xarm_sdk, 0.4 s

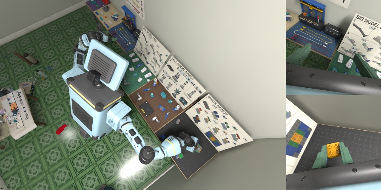R 277 -875 89, 15 -75 -64, -98 -19 0, 30. L 555 301 322, 82 -1 -58, -1 -100 0, 110. Base. Camera 52 -530 1223, 25 25 -94, 64 -77 -4
right.set_servo_cartesian([276.8, -874.7, 88.9, -179.9, -50.2, -79.3])
right.set_gripper_position(234)
left.set_servo_cartesian([555.1, 300.7, 322.1, 179.7, -54.8, -0.2])
left.set_gripper_position(850)
base.move(0.0, 0.0, 0.0)

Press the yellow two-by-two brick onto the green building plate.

right.set_servo_cartesian([211.6, -807.1, 113.1, -180.5, -49.6, -96.8])
right.set_gripper_position(0)
left.set_servo_cartesian([555.2, 300.6, 322.1, 179.7, -54.8, -0.2])
base.move(-0.2, -0.1, 0.0)
